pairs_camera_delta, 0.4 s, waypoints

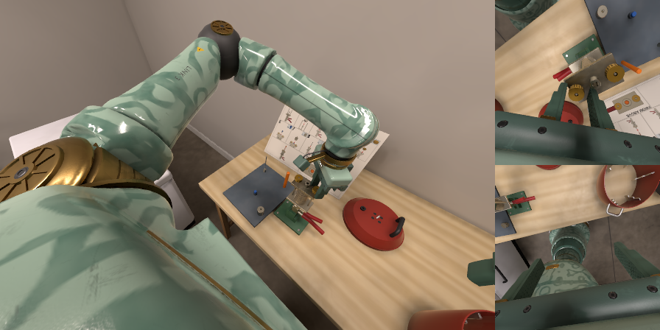R 278 138 135, 0 67 74, 70 53 -47, 110. L 198 67 468, 1 66 75, -2 -75 66, 33. Base. Camera 622, 0 -66 -75

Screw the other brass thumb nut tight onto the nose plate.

R: position x=+0 y=+0 z=+0 | L: position x=+1 y=+1 z=-2 rotation rx=+0.0 ry=+0.9 rz=+1.1 grip=-20 | base forward=+0 left=+0 turn_left=+0.0
